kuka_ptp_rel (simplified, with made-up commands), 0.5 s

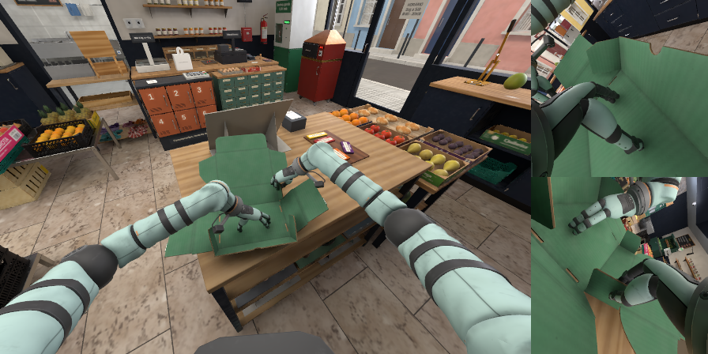R joints 60 32 -38 65 109 -78 -52, 597 -91 930, 29 9 -95, -9 99 7, 0, tips 13 35 104, 19 45 105, 4 46 105. L joints 52 32 -51 91 94 -72 -10, 461 13 873, 1 -2 -100, -12 99 -2, 81, tips 13 6 103, 18 -89 104, 3 -90 105. Torso joints 282. Base. Camera 123 -6 1417, 74 -5 -67, -6 -100 0

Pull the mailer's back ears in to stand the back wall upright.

R: PTP_REL {A1 -3.69, A2 3.46, A3 -0.39, A4 10.12, A5 -2.62, A6 1.92, A7 4.62}
L: PTP_REL {A1 -0.02, A2 0.04, A3 -0.01, A4 0.12, A5 -0.05, A6 0.00, A7 0.08}
L: GRIP(67.9)
